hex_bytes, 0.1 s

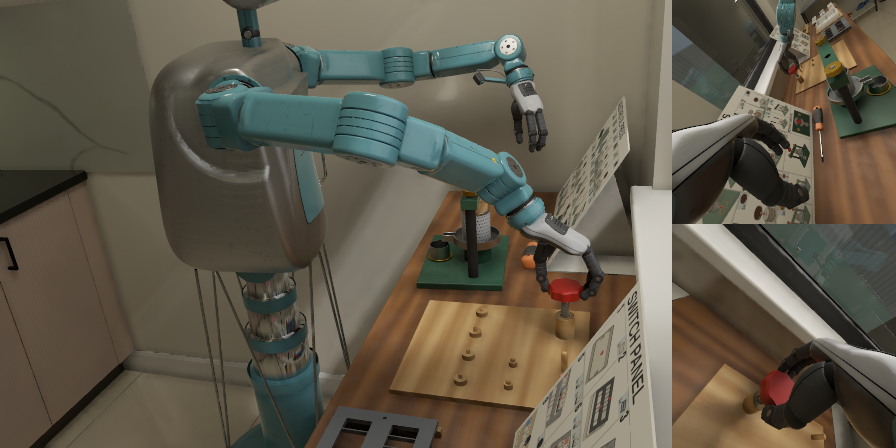R 319 575 985, 0 100 0, 88 0 -48, 48, tips 15 15 124, 24 78 125, 6 79 125. L 394 477 1503, 0 100 0, -23 0 97, 58, tips 15 -10 125, 24 -83 125, 7 -83 126. Base. Camera 680, -5 39 92, 99 12 0

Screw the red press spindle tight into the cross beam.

8007FF78A800800800A7F8008008007FF7EF8018027EE7FF800800800800800800650800800800800800800800800800800800800
